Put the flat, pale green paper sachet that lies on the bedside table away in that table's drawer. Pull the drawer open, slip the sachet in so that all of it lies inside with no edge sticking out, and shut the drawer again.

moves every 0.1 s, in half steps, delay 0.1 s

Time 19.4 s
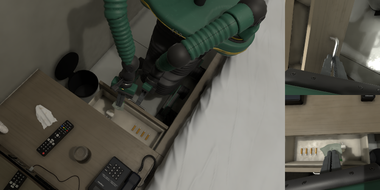C566 R510758342487594469408500539001e499627395 L530792355460569440538572558010e559673365

R526564478
R503576475500500500500
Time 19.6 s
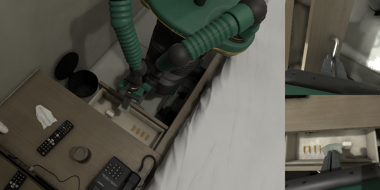C566 R515764340487594470408500540001e501634392 L530792355460569440538572558010e559673365

R491582473
R486584471499500499500
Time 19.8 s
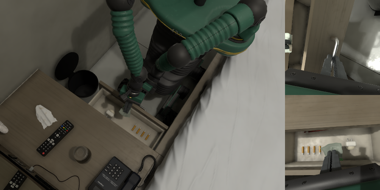C566 R515771338487595470408500540001e502638391 L530792355460569440538572558010e559673365

R488582473
R488576476e530578491
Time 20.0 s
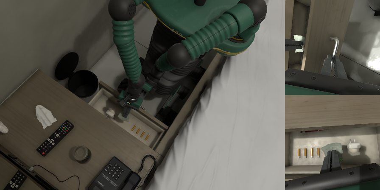C566 R513782334487595471408500540001e505652389 L530792355460569440538572558010e559673365

R490562479e530568493
R489546483
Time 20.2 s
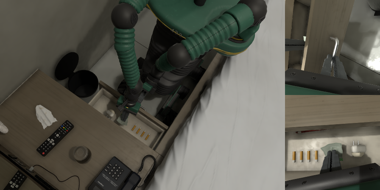C566 R512789332488595471408501540001e507656388 L530792355460569440538572558010e559673365

R492530489
R496518493499500501520
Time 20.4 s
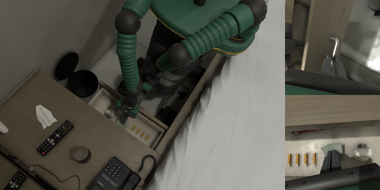C566 R511795330487595471408500540001e510664388 L530792355460569440538572558010e559673365

hold
R499500499
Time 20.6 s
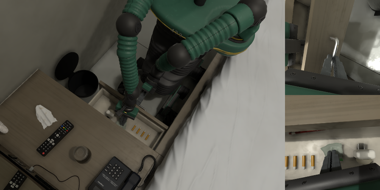C566 R511797329487595470408500540011e510665388 L530792355460569440538572558010e559673365

hold
R500498500500500500514
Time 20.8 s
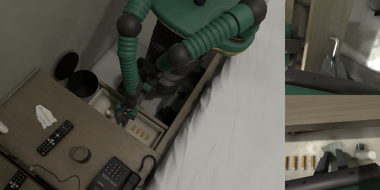C566 R511797329487595470408500540021e510665388 L530792355460569440538572558010e559673365

hold
hold
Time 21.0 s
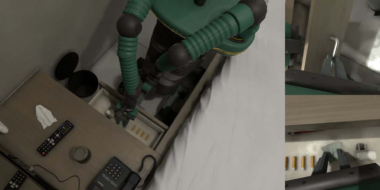C566 R511798329487595470408500540035e510665388 L530792355460569440538572558010e559673365

hold
R500494503
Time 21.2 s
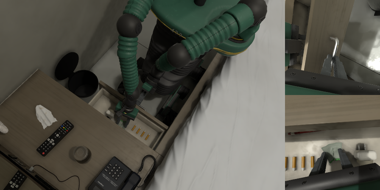C566 R511798329487595470408500540035e510665388 L530792355460569440538572558010e559673365

R501488504
R501480507
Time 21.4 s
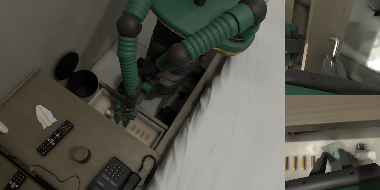C566 R511797329487595470408500540035e510665388 L530792355460569440538572558010e559673365

R507460513
R511438520
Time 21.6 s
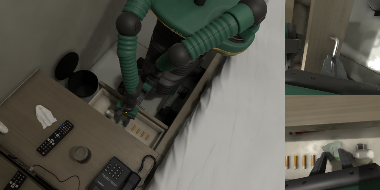C566 R511795330487595470408500540035e510663388 L530792355460569440538572558010e559673365

R512418527
R514406531
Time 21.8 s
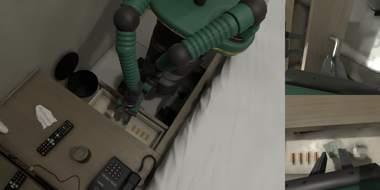C566 R513785333487594470408500540035e506652388 L530792355460569440538572558010e559673365

R514404531
R514410531
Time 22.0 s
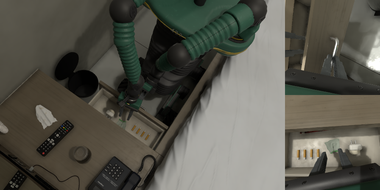C566 R514775336487594469408500540035e503642390 L530792355460569440538572558010e559673365

R509430524
R508452517
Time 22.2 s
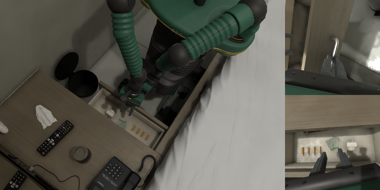C566 R515768338487594469408500540035e502638391 L530792355460569440538572558010e559673365

R504476510
hold
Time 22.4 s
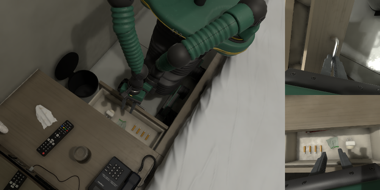C566 R515764339487594470408500540035e501633392 L530792355460569440538572558010e559673365

hold
hold
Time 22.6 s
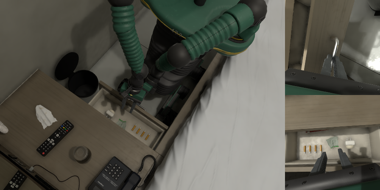C566 R515764339487595470408500540035e501632392 L530792355460569440538572558010e559673365

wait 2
R500498500
hold
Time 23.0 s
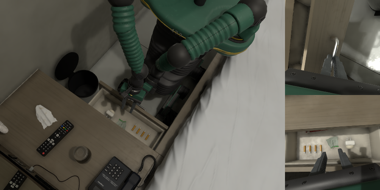C566 R515764339487595470408500540035e501632392 L530792355460569440538572558010e559673365

hold
hold
R488490511499504501500
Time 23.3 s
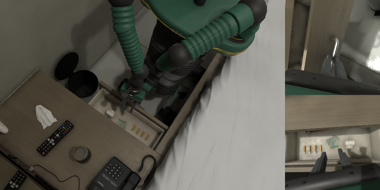C566 R515764339487595470408500540035e501632392 L530792355460569440538572558010e559673365

R473480524499508501500
R453468540499512501500 L500496497
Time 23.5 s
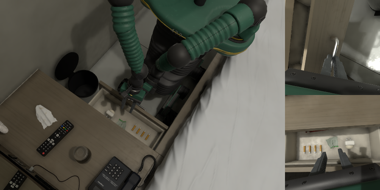C566 R514764340486594470409500541035e501631393 L530792355460569440538572558010e559673365

R438460554497516500500 L494496491
R430456560496520501500 L481496471497500503500
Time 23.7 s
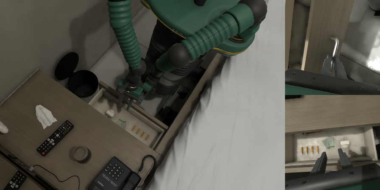C566 R508760345484594470411500546035e494626399 L530792355460570440538572558010e559673365

R428456561497520503500 L466496450494500503500
R427456559497520503500 L455496433493500504500
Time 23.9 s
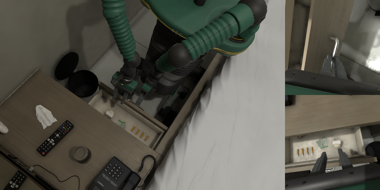C566 R502756350482594470414500551035e492624402 L529792353460569440538572558010e559673364

R430458557499520501500 L452496427491500506500
R447466546499514501500 L450496426493500507500
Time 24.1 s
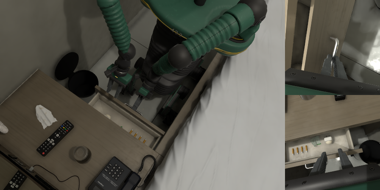C566 R494752357479593470418500557035e487619408 L524792346459567439537574556010e560673363

R466476530500510503500 L452496427494500506500
R481488515 L452494427493500504500
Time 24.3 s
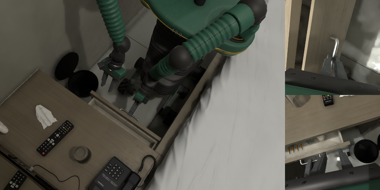C566 R487747362477593470422501563035e484614415 L517792336458565437535576554010e561674361

L455494433491500506500
L461494443
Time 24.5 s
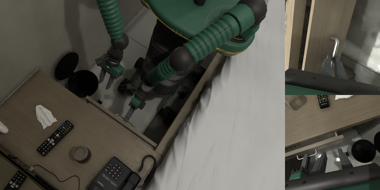C566 R486747364476593471423500564035e484614415 L512792328457563435535578552010e562675361

L471494456496502504500
L481494471
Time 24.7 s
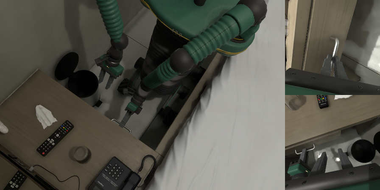C566 R486747364476593471423500564035e484614415 L509792323456561434534579551010e563676361

L489494483
L493494490
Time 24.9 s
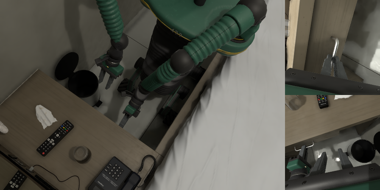C566 R485747364476593471423500564035e484614415 L506792320456560434533580550010e563677361

L496494493499500501500
hold
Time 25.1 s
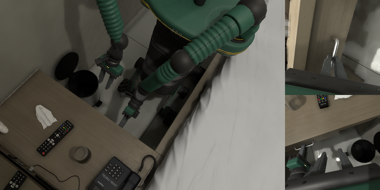C566 R485747364476593471423500564035e484614415 L506792319456560434533580550010e563677361

L499494496
hold
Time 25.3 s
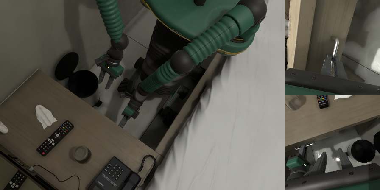C566 R485747363476593471423500564035e484614415 L506792318456560434533580550010e563677361

L499494496
L499494496
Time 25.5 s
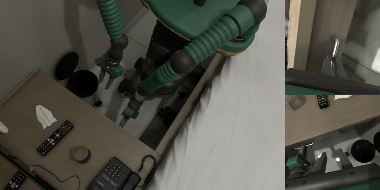C566 R485747364476593471423500564035e484614415 L505792318456560434533580550010e564678361

hold
L499494496
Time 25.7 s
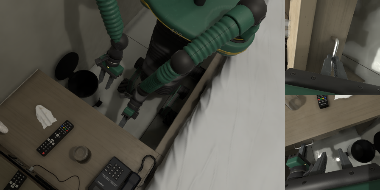C566 R485747364476593471423500564035e484614415 L505792318456560434533580550010e564678361

L497496494499500501510
L497496494499500501509
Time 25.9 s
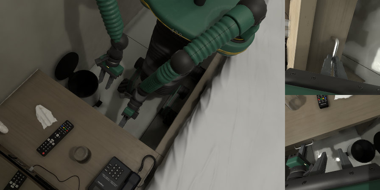C566 R485747364476593471423500564035e484614415 L505792318456560434533580550010e564678361

hold
hold
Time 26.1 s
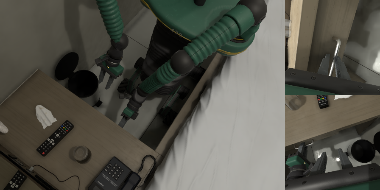C566 R485747364476593471423500564035e484614415 L505792317455560433533580550019e564678361

L501498501500500500509
L501496501
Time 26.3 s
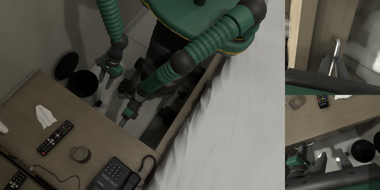C566 R485747364476593471423500564035e484614415 L505792317455560433533580550027e564678361

L503496503
hold
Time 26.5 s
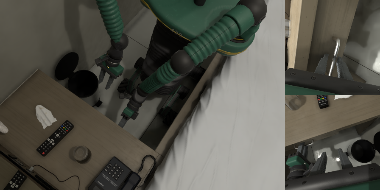C566 R485747364476593471423500564035e484614415 L505792317455560433533580550028e564678361

hold
L504494504
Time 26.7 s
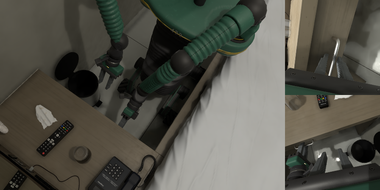C566 R485747364476593471423500564035e484614415 L505792317455560433533580550028e564678361

L510488513500500500505
L521474527
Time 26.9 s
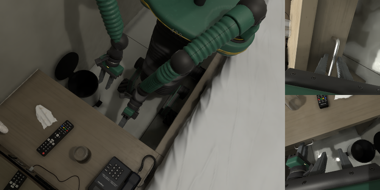C566 R485747364476593471423500564035e484614415 L506791319455560433533580550033e563677361

L529460542500500500509e483454494
L537448556e480442497
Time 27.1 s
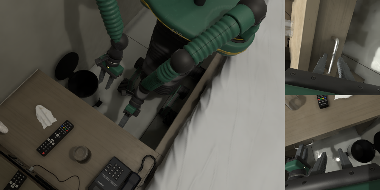C566 R485747364476593471423500564035e484614415 L509787323455560434533580550042e562672360

L543442562500500500504
L537450553
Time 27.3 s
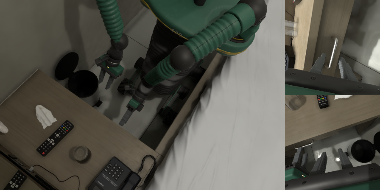C566 R485747364476593471423500564035e484614415 L513781330455560434533580550046e560665359

L526464536
L512480519
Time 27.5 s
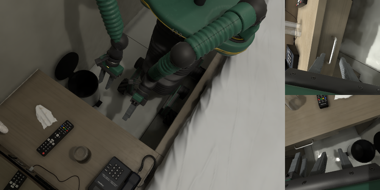C566 R485747364476593471423500564035e484614415 L516778333455560434533580550046e559663359

hold
hold
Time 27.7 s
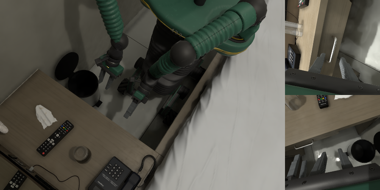C566 R485747364476593471423500564035e484614415 L516777334455560434533580550046e559661359

hold
hold
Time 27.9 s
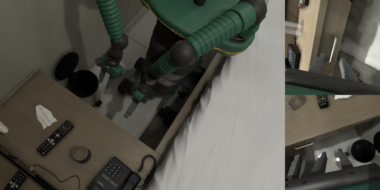C566 R485747364476593471423500564035e484614415 L516777334455560434533580550046e559661359

hold
hold
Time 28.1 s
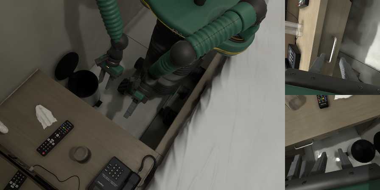C566 R485747364476593471423500564035e484614415 L516777334455560434533580550046e559661359

hold
hold
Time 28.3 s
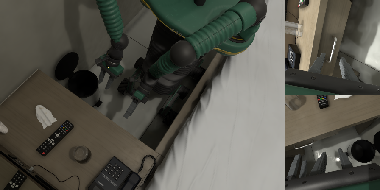C566 R485747364476593471423500564035e484614415 L516777334455560434533580550046e559661359

hold
hold
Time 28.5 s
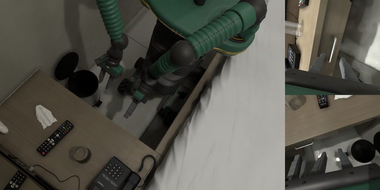C566 R485747364476593471423500564035e484614415 L516777334455560434533580550046e559661359

done
